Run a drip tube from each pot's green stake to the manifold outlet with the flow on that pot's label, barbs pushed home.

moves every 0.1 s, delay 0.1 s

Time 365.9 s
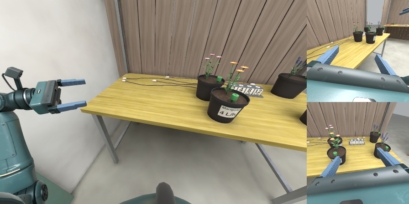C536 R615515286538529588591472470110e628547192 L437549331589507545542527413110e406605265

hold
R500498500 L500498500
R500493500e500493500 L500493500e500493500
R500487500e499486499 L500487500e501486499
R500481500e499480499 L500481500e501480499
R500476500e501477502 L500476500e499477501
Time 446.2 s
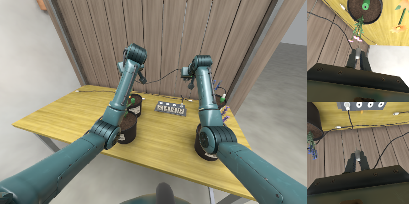C536 R553566401503564576400501503014e551574298 L463553386460559571415507447014e458576304

R498506501501500500500 L503502500500498500500
R496513502 L506505501501497500500
R493525504502501500500 L510511502501494501500
R491533507 L511516502500492501500
R489541508503501500500 L511522503500490501500
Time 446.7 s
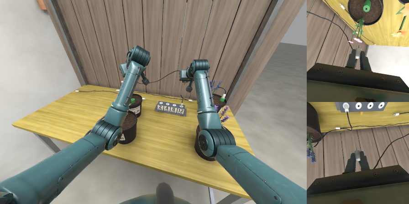C536 R550574403503563578400500504014e550579296 L466556386455558568419507442014e462576304

R487544508503501501500 L509526504500488502500
R486547508503501501500 L504531504499486502500
R487545508503501500500 L499534505498486501500
R488542508503501500500 L494536505498487501500
R490536507503501500500 L491534505498488501500
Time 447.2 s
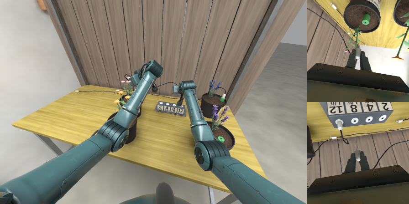C536 R544598407505559581400500506014e547586291 L469572388439557555435503424014e467576302

R493526504 L492526504498491501500
R495516502501500500500 L494516503499494500500
R498506501 L497507501
hold
hold
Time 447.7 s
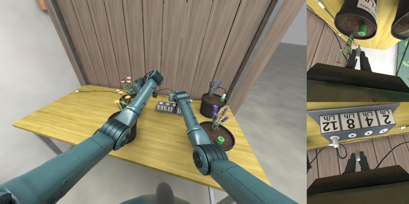C536 R541608409505557582400500506014e546587290 L465582390432558546445501417014e468574303

hold
hold
R500500500
R501502500 L500502500
R502506501 L500506500499500501500
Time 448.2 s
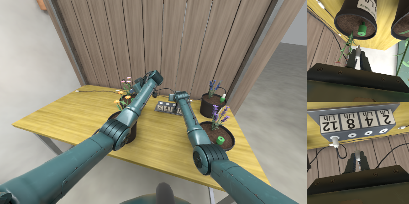C536 R541608409505557582400500506014e546587290 L465582390432558546445501417014e468574303

R503512501 L499511501
R504516501 L500514501
R503516501 L499514501
R501512501 L500511500
R500506500 L500507500
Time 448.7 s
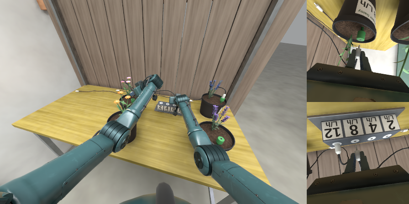C536 R543614409505557582400500506014e547588290 L465588390432558545445500417014e468576302

R500503500
L500500500
R501500500
hold
hold
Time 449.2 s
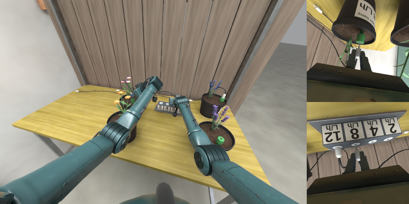C536 R543616409505557582400500506014e547588290 L465589390432558545444500417014e468577302

hold
R499502500 L500502500
R499505499 L500504500
R499507499 L500507500
R500509500 L500509500
R500511500499500500500 L500511500499500500500
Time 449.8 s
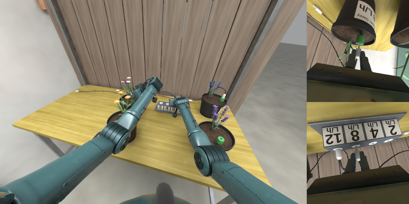C536 R542618409505557582400500506014e547588289 L465591390432558545445500417014e468578301

R500513500498500500500 L500512500499500499500
R500513499497500500500 L500511500499500498500
R500513499 L500512500
R500514499 L500512500
hold
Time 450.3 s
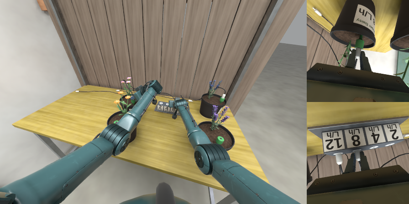C535 R542621410505557582400500506014e547588291 L465594391432557546444501417014e468578302

L500512500497500498500
hold
R500512500496500500516 L500511500497500498516
R500507500498500500500 L500506500498500499500
R500501500500500500500 L499496501501500500500
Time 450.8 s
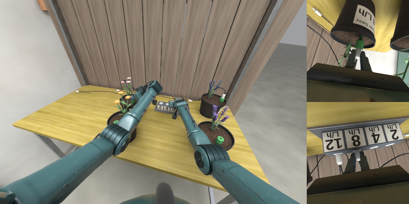C535 R542621410505556582400500506014e547588290 L465596391432558545444499417025e468579301

R500500500 L499493501
R500500499 L501495500
R499496494 L505495497500500501500
R499493488499500499500 L510493494499501501500
R499486483498498497500 L513485490498503502500
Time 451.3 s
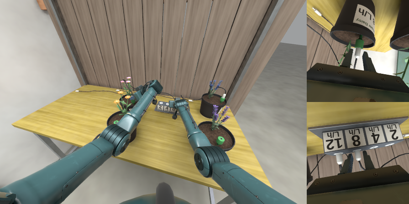C536 R542620407505556582400500506030e547591287 L466593389432557546444500417030e468579300

R499480480496496495500 L514477490496505503500
R499475482494494492500 L509471492492508505500
R501472486493492490500 L503468496490511506500
R502469489492491488500 L497468499489512507500
R503468490492491487500 L494468501489512507500
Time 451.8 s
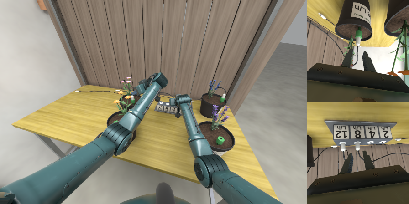C536 R542607399505563577401514495030e548594286 L471579386434558548433485427030e469576302

R504468491492491487500 L492469501488512507500
R506468492492491488500 L491471502488513507500
R507467492492491487500 L489473502488513507500
R507467492493491487500 L487475503489513507500
R509467492493491488500 L484478503489513506500
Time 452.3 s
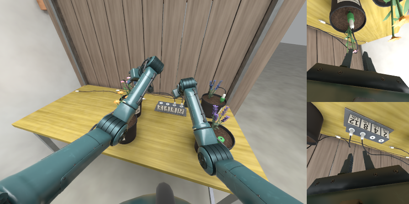C536 R545589394509572569410535475030e552585292 L466563387438560550422462450030e464569306

R510468492493491488500 L483481504488513506500
R510468493493491487500 L481483504488513506500
R511468493493491487500 L480485504488513506500
R512468493493491488500 L479488504488513505500e481489506
R512469494494490488500 L478491504488513505500
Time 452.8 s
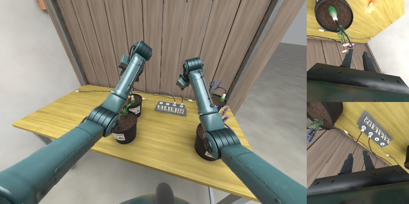C536 R550572390515578561425549455030e556573299 L456554389444566551418446480030e456563310

R513470494494490488500 L477495504488512505500
R513472494493490488500 L477498503488512505500
R513472495493490488500 L476501503487512505500
R513473496494490488500 L475504502487512505500
R513475496494489488500 L476508501487512505500
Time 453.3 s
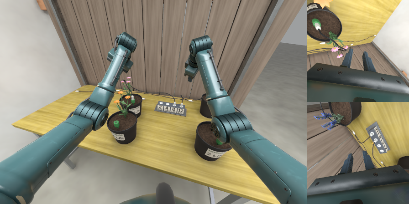C536 R557556387522581555448557437030e561559303 L444553390449573547423438513030e446559311

R512477496493489488500 L477511501487512505500
R513478496493489488500 L477515500487512505500
R512480497494489489500 L477517499487512505500
R512482497493489489500 L479521498486511505500
R512484497493489489500 L480523497486511505500
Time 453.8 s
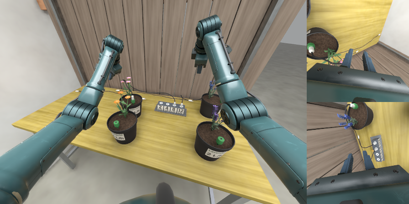C536 R564544385528582550475557422030e564548304 L431560390452579539435439544030e438561311

R510487498494489490500 L482524497487510505500
R508490498494491491500 L485523496489509505500
R506492498495493493500 L489518497492507503500
R504495499497495495500 L493512498494505502500
L497505499
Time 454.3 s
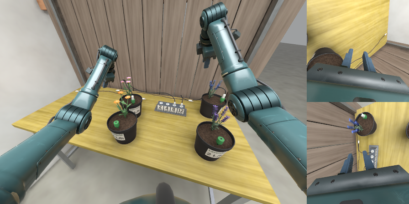C536 R569538384533582547498550413030e566542304 L423571388452582530448446566030e433564309

hold
L500500500
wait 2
B500501500
B501503499
B502505499
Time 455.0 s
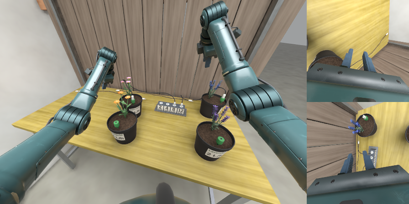C536 R569538384534582547500550413030e566542304 L422572388452582530449446567030e432564309

B502507499
B502508498
B503510497
B504512497
B504515497
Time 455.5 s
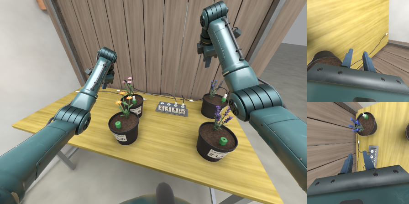C536 R569538384534582547500550413030e565542304 L422572388452582530449446567030e432564310

B504516496
B505518496
B506519496
B506521495
B507523494
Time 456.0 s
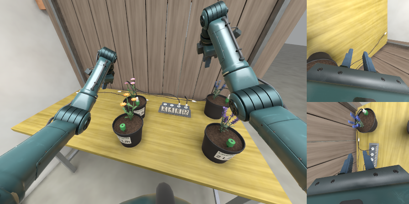C536 R569538384534582547500550413030e565542304 L423572388452582530449446567030e432564310

B507525494
B508526494
B508527494
B508529493
B509531493
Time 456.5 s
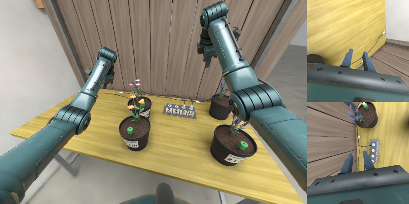C536 R569538384534582547500550413030e565542304 L423572388452582530449446567030e431564310

B509532493
B510533492
B510534492
B510535492
B510536492
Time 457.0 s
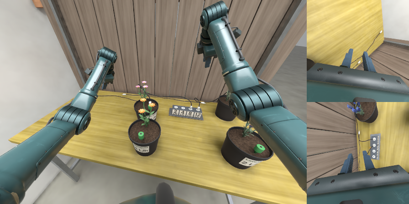C536 R569538384534582547500550413030e564542304 L423572388452582530449446567030e431564310

B511537491
B512538491
B512538491
B511539491
B511539490
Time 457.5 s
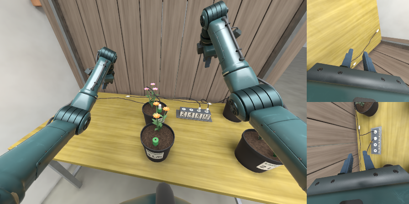C536 R569538384534582547500550413030e564542304 L423572388452583530449446568030e431564310

B512540490
B512541491
B512541491
B512541490
B512541490
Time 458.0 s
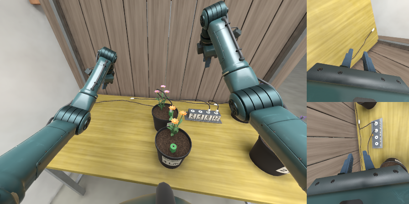C536 R569538384534582547500550413030e564542304 L423572388452583530449446567030e431564310

B512541490
R500500500 B513541491
B513541491
B512541491
B511540490
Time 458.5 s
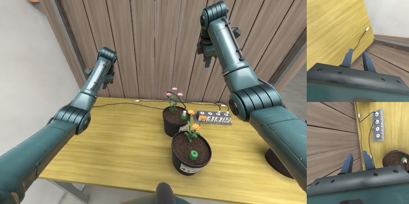C536 R569538384534582547500550413030e564542304 L423572388452583530449446568030e431564310

B511540490
B512539491
B512539491
B511538491
B511538491
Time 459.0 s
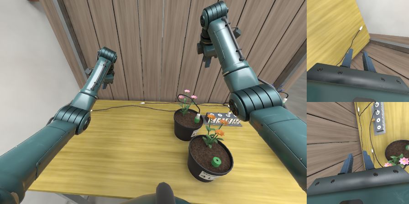C536 R569538384534582547500550413030e565542304 L423572388452583530449446568030e431564310

B511537492
B511535492
B510534492
B509533492
B509532492
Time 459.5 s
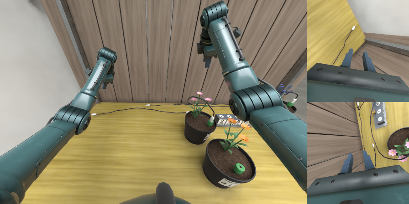C536 R569538384534582547500550413030e565542304 L423572388452583530449446568030e431564310

B509531493
B509530493
B508528493
B508527494
B507525494
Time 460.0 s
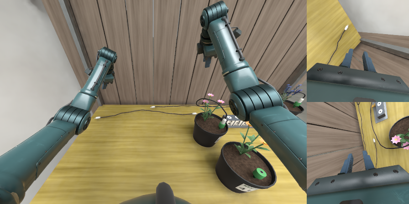C536 R569538384534582547500550413030e565542304 L423572388452583530449446567030e432564310

B507523494
B507522495
B506520496
B505519496
B505517496
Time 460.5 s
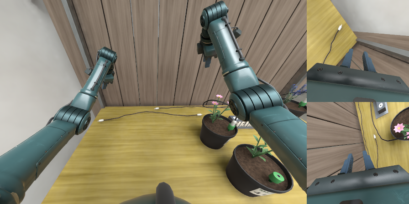C536 R569538384534582547500550413030e565542304 L423572388452583530449446568030e432564309

B504515496
B504513497
B503511497
B503509498
B502507498
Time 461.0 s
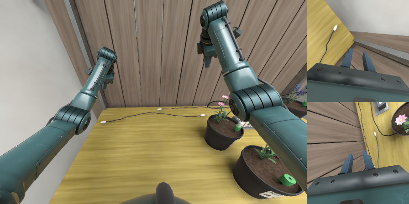C536 R569538384534582547500550413030e566542304 L423572388452583530449446567030e432564309

B502506499
hold
B500502500
hold
hold
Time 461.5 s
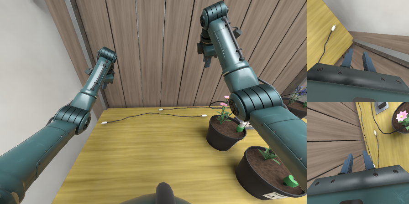C536 R569538384534582547500550413030e566542304 L423572388452583530449446567030e433564309

hold
hold
R501499500499498498500 L498505499498502501500
R503498499497496496500 L495511497495503502500
R505496499495493494500 L491522495492506503500
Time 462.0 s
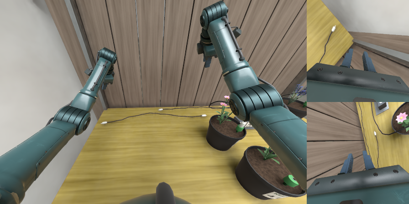C536 R569538384535582546503548412030e566541304 L422574388451583528452448570030e432565309

R507495499494491491500 L489530493489508505500
R507496499493489489500 L489537491487510506500
R507498499491488489500 L491541489486511507500
R506500500491488489500 L493544488485511507500
R505501500491488488500 L494545487485511507500
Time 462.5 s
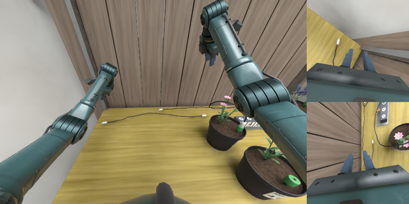C536 R573536383541581542529532410030e567537303 L417594382446583517471463588030e428574305

R505503500491488488500 L497546487486511507500
R505504499490488488500 L500547486487510507500
R504506499490489488500 L502547486487510507500
R502507500491489489500 L504545487487510507500
R501507501493491491500 L504538489490508506500
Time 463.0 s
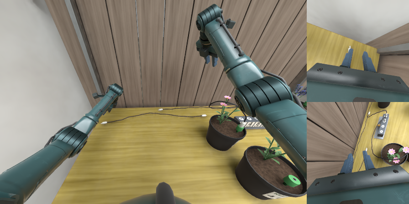C536 R575539383550578538553507416030e568537303 L417619375438578508493485599030e428584300

R501505501495494493500 L504528492493506504500
L502514496496503502500
R500501500499499499500 L501504498
hold
hold
